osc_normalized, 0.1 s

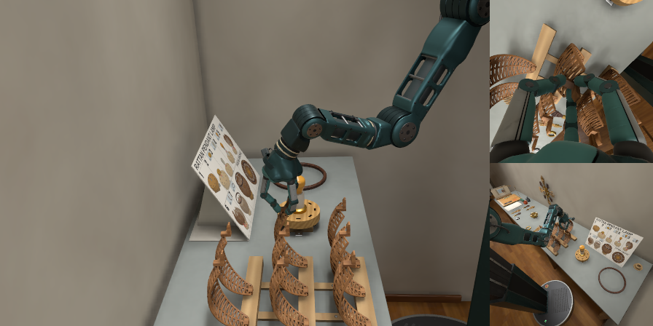R 324 441 218, -3 -2 -100, -81 -59 3, 15, tips 0 -18 152, 13 7 152, -12 7 152. Base. Camera -319 1245 855, 62 -65 -44, -74 -67 -7

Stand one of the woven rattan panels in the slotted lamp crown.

[-0.001, 0.001, 0.055, 0.000, 0.000, 0.000, 1.00, 0.000, 0.000, 0.000, 0.000, 0.000, 0.000, 0.000, 0.000, 0.000, 0.000, 0.000, 0.000]
